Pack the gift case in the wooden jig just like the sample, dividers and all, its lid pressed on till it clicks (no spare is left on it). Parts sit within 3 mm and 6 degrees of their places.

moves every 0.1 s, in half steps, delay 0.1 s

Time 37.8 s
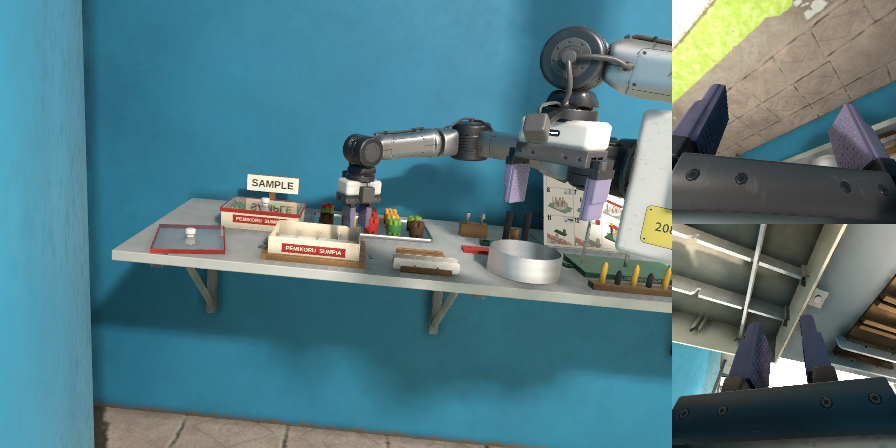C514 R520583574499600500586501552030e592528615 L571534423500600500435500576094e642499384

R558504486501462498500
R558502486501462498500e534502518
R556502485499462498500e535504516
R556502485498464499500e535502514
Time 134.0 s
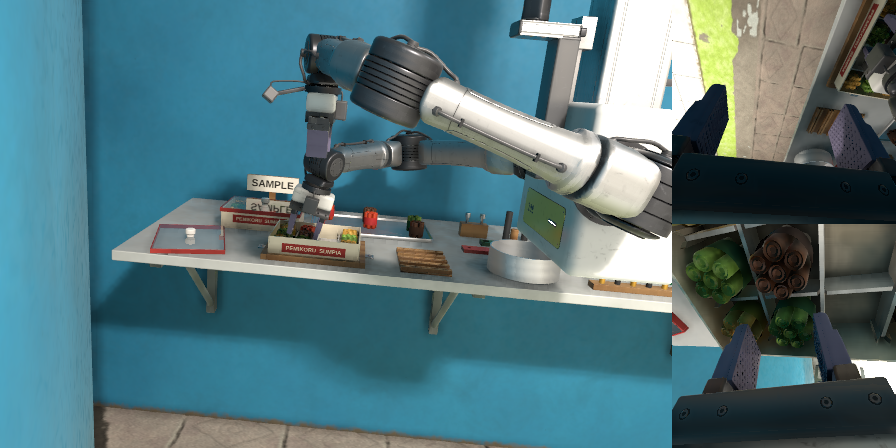C514 R486588565479598501598521495051e552539625 L493534518500600500504500600094e519498441

R543474546499500496500e543480537
R562488566499500496500
R573498577500500494500
R579504579500500494500
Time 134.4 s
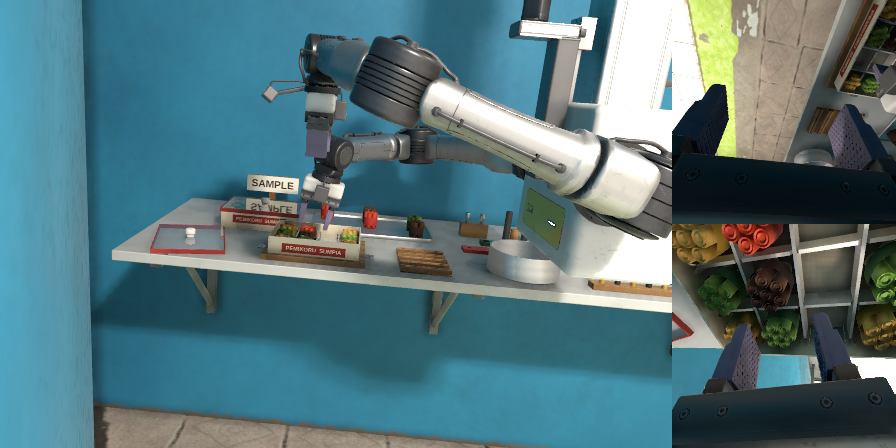C514 R496584576482598501598518495051e564536634 L493534518500600500504500600094e519499441

R577502578500500494500
R577502580500500494500
R576502582500500494500
R577502580500500494500
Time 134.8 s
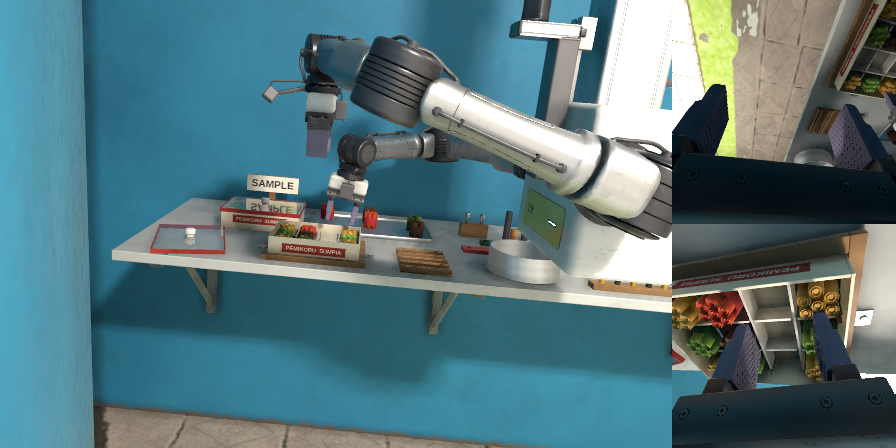C514 R512584592486599500599514495051e585534644 L493534518500600500504500600094e519499441

R577502580500500494500
R577502578500500494500
R577504580500500494500
R577502580500500494500
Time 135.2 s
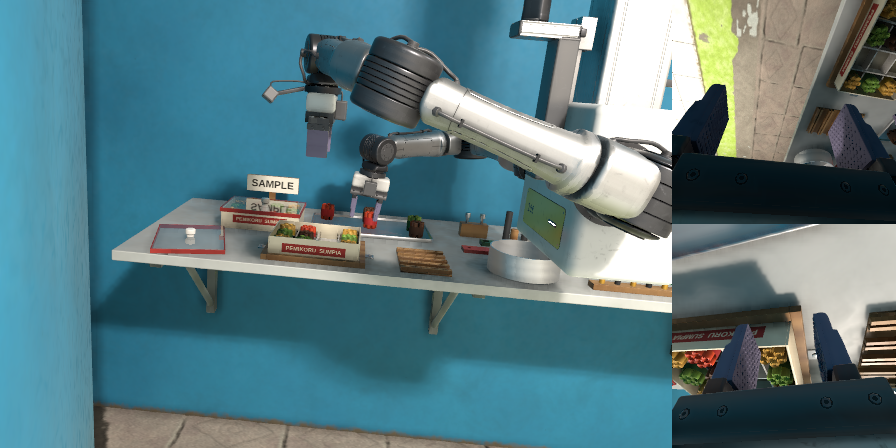C514 R528584609490599500599510495051e606530648 L493534518500600500504500600094e519499441

R577502580500500494500
R577502580500500494500
R577502580500500494500e588486492
R577502580500500494500e587486486
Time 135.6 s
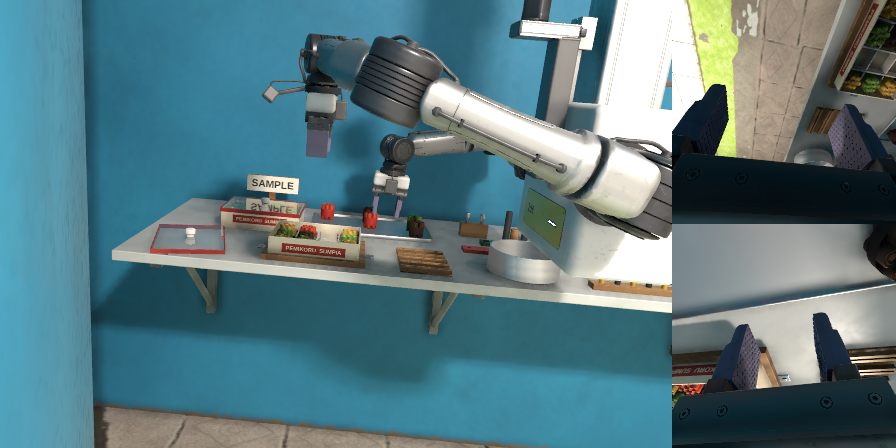C514 R544585625494600500600506495051e626526647 L493534518500600500504500600094e519498441

R575502578500500494500e580482483
R575504578502500492500e570484483
R564500568502500494500
R548502551
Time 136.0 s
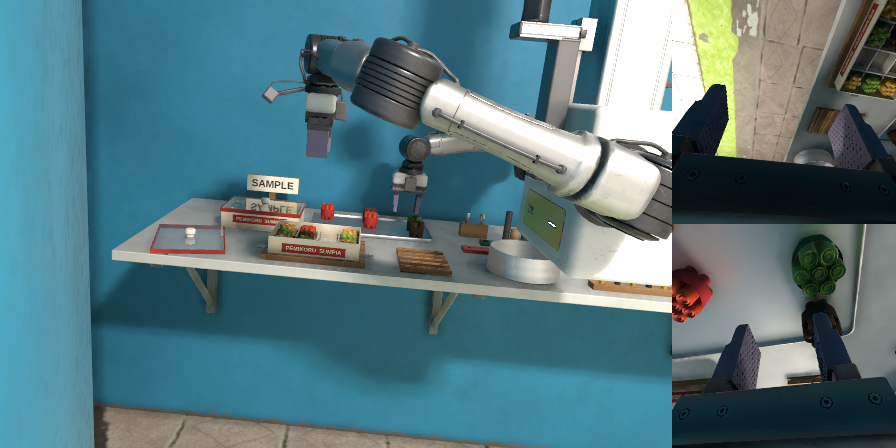C514 R559585642498600500600502495051e641523644 L493534518500600500504500600094e519498441

R529502529
R513500514501500498500
hold
hold
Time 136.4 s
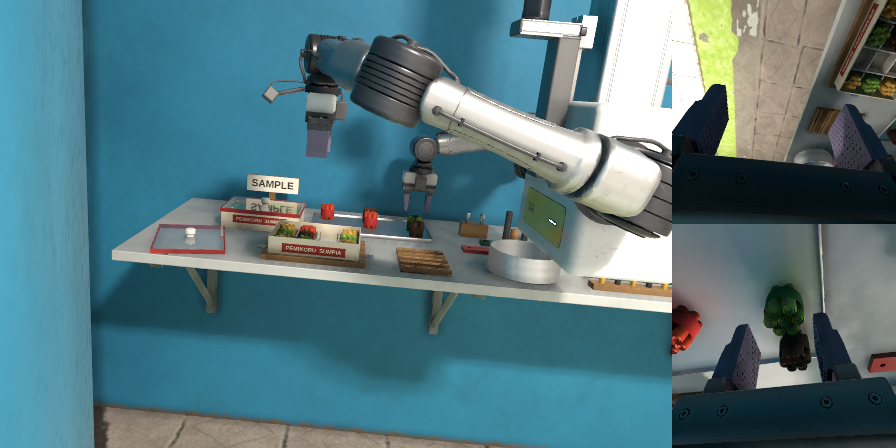C514 R565586647500600500600500496051e644522643 L493534518500600500504500600094e519498441

hold
R500512500
R498524499
R498530499500502500500
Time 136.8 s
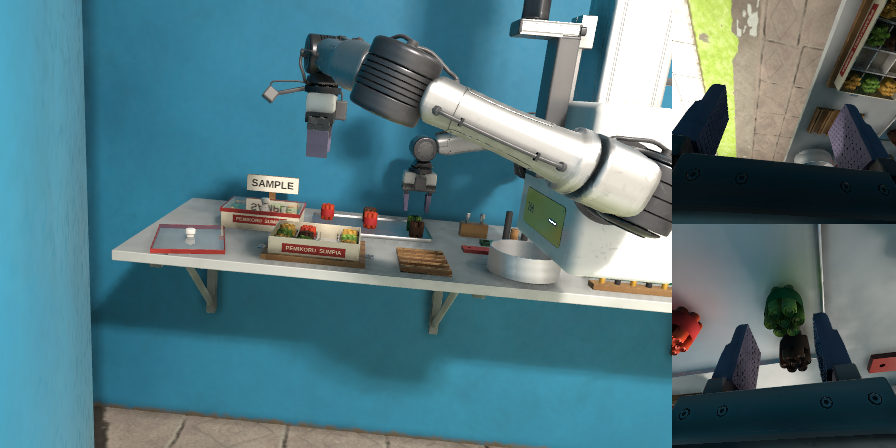C514 R564587647500600500600500495051e644522643 L493534518500600500504500600094e519498441

R498526499
R500516500
hold
hold
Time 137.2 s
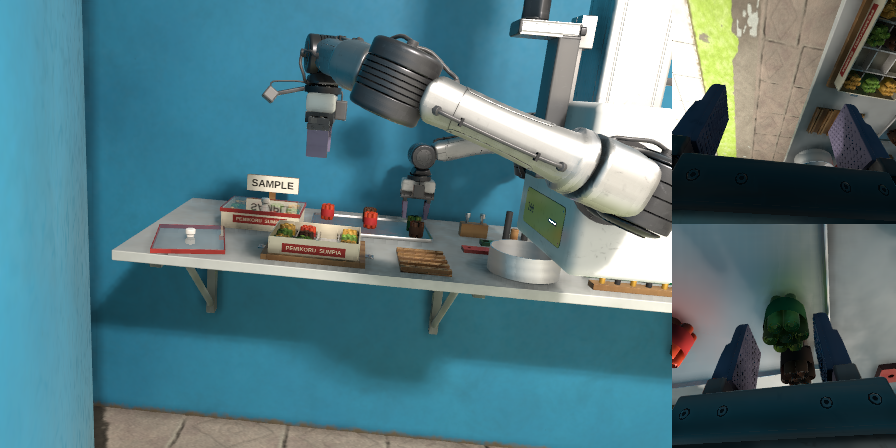C514 R564591647500600500600500495051e642522643 L493534518500600500504500600094e519498441

hold
R500500500500500500487
hold
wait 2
R500498500500500500495
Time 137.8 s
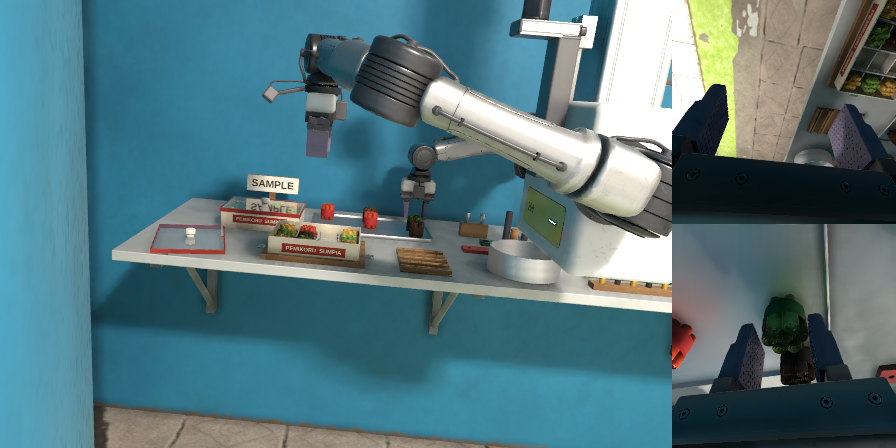C514 R564591647500600500600500495040e642522643 L493534518500600500504500600094e519498441

hold
R500488500
R500468500500500500496
R497442497500500500508
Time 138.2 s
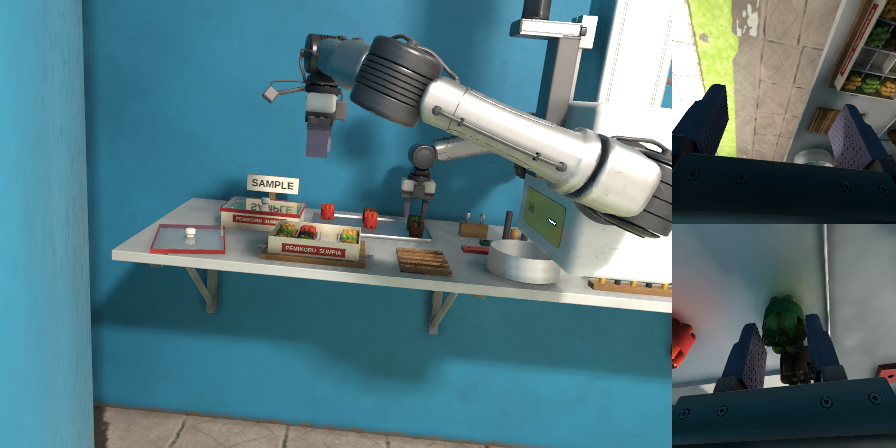C514 R564590647500600500600500495038e643521643 L493534518500600500504500600094e519498441

R490420491e507502498
R470426475e484506506
R444458450e449514517
R424488432
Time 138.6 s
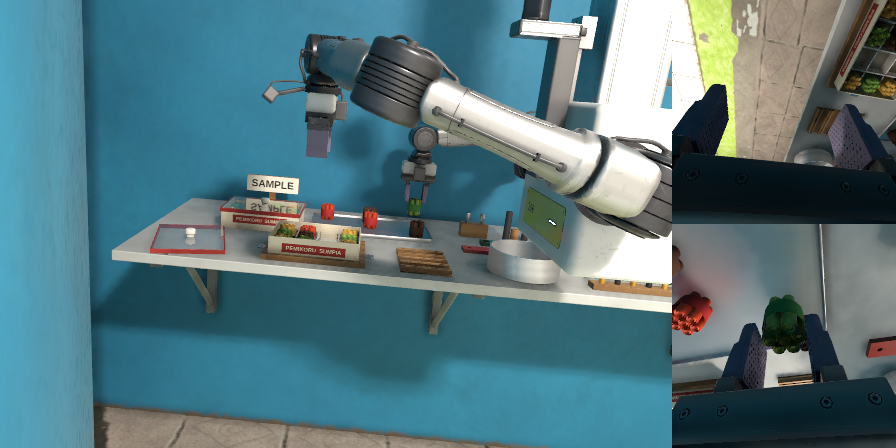C514 R560576644500600500600500495039e640522644 L493534518500600500504500600094e519498441

R417498426
R418500424
R419502427
R419502427
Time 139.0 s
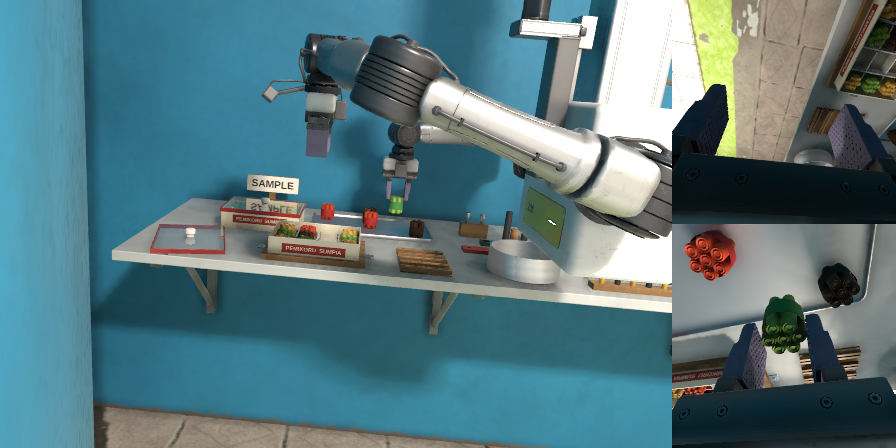C514 R544575629500600500600500495039e620526648 L493534518500600500504500600094e519498441

R419502427
R419500427
R419500427
R419500427
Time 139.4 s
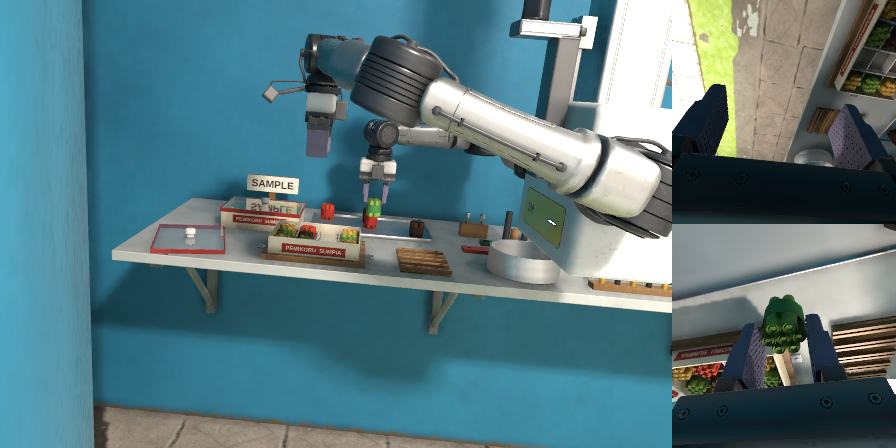C514 R527575614500600500600500495039e598530647 L493534518500600500504500600094e519498441

R419500427
R419500429e395512468
R422500430500498500500e400510463
R434504439e420506467
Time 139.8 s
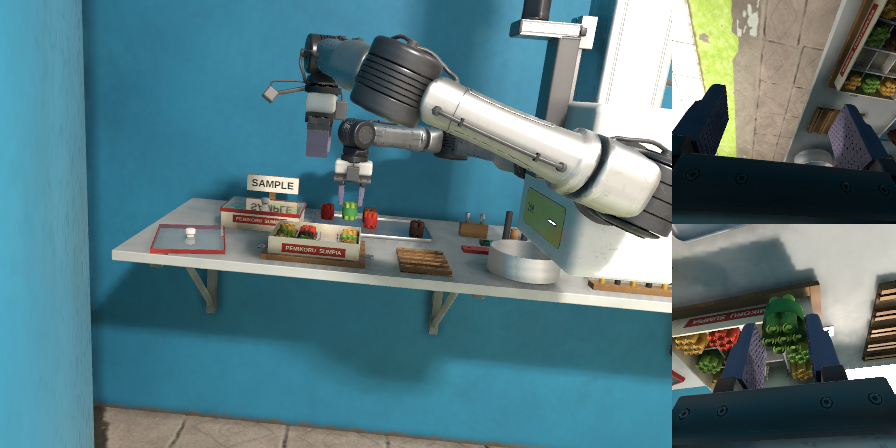C514 R510575599500600500600500495039e577534641 L493534518500600500504500600094e519498441

R456512458
R475512478
R491508493
hold
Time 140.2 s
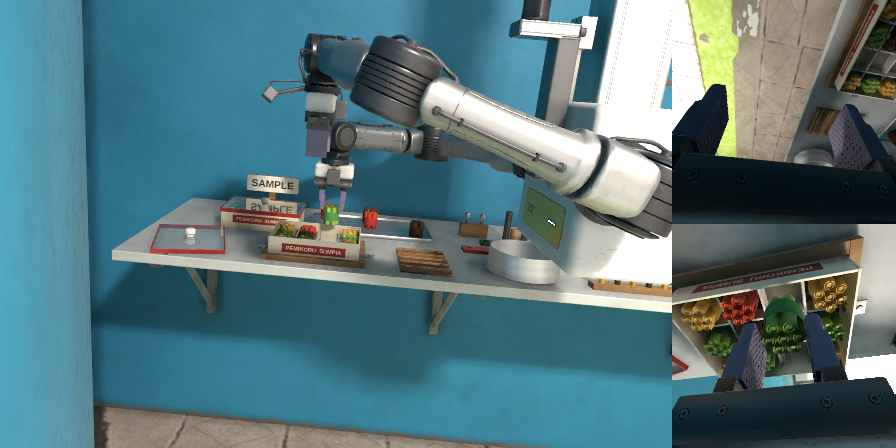C514 R502577591500600500600500495039e569535637 L493534518500600500504500600094e519498441

hold
hold
R502516501
R502534501
